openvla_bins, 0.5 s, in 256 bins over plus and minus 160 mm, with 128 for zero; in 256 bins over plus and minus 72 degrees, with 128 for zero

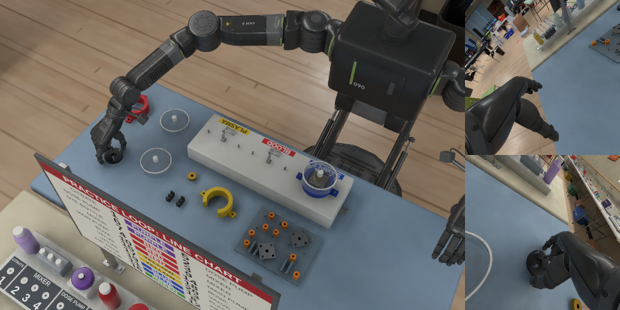R -380 -3 1463, -1 59 80, -71 56 -43, 45, tips 15 5 125, 15 88 126, 6 44 74, -10 40 66, -22 40 59. L 514 198 1116, 0 59 81, 53 -69 50, 96, tips 15 12 123, 21 -106 124, 4 -106 125, -13 -107 122, -28 -104 102. Base. Camera 1200, 0 -59 -81

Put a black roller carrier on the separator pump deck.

128 129 128 128 128 128 96 128 132 128 128 122 128 128 128 128 128 128 128 128 128 128 128 128 128 128 128 128 255 128 128 128 128 128 128 128 128 128 128 128 128 128 128 128 128 128 128
